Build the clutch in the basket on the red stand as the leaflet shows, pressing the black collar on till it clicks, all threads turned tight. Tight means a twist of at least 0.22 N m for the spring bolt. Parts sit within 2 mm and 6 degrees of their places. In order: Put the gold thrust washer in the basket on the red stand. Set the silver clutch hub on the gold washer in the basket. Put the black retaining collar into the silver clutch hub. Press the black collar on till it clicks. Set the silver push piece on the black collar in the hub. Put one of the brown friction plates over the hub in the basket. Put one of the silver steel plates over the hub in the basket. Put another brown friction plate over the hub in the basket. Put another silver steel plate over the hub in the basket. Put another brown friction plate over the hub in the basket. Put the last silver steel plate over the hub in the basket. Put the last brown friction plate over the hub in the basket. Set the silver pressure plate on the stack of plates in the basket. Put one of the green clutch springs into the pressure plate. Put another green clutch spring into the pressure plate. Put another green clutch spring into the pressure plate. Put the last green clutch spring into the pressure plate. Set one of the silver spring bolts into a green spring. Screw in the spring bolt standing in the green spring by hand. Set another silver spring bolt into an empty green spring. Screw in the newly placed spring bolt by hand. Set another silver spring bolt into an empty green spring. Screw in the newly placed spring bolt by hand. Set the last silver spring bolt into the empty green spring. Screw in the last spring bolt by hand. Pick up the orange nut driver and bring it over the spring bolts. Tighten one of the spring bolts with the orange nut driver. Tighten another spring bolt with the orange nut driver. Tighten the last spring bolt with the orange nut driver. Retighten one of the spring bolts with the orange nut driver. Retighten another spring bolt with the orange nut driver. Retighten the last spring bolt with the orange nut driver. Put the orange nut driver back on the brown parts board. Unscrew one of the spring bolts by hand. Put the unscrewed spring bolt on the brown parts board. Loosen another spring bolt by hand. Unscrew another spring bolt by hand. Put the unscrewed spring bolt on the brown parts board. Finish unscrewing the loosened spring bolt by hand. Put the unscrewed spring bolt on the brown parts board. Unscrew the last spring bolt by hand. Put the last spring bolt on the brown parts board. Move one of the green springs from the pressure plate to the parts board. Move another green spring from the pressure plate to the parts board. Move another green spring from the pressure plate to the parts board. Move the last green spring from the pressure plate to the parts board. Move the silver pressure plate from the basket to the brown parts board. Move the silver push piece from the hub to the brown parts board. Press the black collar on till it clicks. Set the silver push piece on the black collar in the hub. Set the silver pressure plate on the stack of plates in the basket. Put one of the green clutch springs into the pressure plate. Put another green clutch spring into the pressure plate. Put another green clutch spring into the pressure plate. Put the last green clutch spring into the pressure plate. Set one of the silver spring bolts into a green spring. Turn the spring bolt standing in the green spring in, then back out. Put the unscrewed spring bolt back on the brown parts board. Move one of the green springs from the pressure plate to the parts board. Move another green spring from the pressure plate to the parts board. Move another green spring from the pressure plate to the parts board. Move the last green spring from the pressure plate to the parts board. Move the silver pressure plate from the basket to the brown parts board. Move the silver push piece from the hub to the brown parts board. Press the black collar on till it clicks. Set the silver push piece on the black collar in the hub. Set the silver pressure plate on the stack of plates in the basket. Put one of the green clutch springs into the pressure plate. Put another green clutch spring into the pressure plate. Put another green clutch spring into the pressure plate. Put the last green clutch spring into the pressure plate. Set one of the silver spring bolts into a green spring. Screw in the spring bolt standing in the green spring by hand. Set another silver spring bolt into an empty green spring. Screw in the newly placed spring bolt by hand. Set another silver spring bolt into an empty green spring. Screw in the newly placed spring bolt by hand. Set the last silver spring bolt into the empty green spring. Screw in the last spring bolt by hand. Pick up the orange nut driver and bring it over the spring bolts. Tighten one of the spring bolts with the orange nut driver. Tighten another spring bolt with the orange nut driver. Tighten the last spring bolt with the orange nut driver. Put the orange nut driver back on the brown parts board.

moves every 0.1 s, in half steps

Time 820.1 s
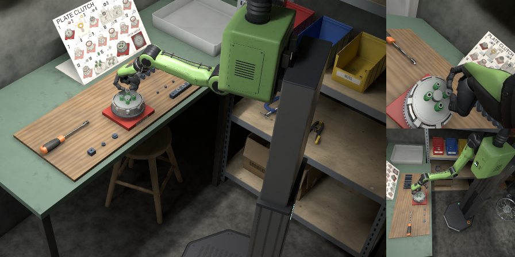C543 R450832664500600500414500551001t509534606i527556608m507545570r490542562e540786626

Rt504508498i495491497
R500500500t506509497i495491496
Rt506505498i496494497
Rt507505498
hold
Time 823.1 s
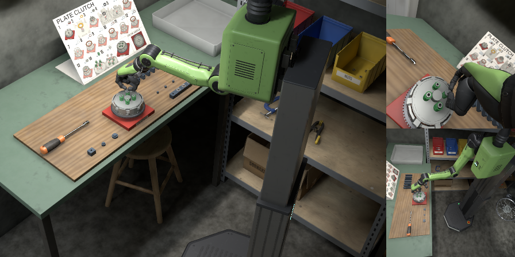C543 R450832664500600500414500551000t516535607i520554609m507545570r490542562e540786626

Rt502499499i498501499
Rt502498499i498504499
Rt502497499i499505499
Rt499498500i501504500
Rt495499500i505501500
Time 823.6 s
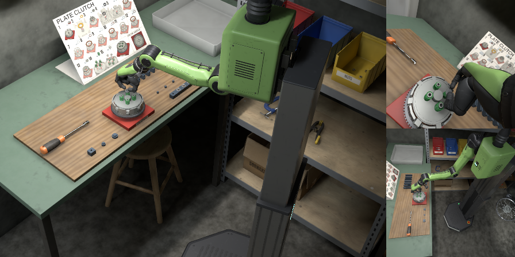C543 R450833664500600500414500551004t518532606i519559608m507545570r490542562e540786626

Rt491501500i508498500
Rt491502501i508496500
Rt495503500i503495499
Rt501505499i498493498
R500500500t505508498i495491497
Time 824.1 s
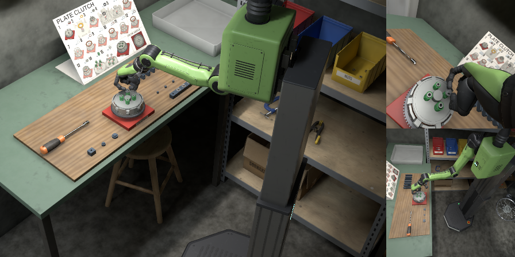C543 R450832664500600500414500551000t510536606i526553607m507545570r490542562e540786626

Rt506508498i495492497
Rt506506499
Rt507506498i496494496
Rt507506497
Rt507506496
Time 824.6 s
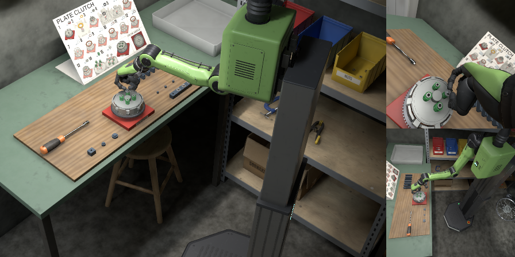C543 R450832665500600500414500551000t511536607i524553609m507545570r490542562e540786626

Rt507506496i497493495
Rt508506496
hold
Ri499493496
Rt507507497
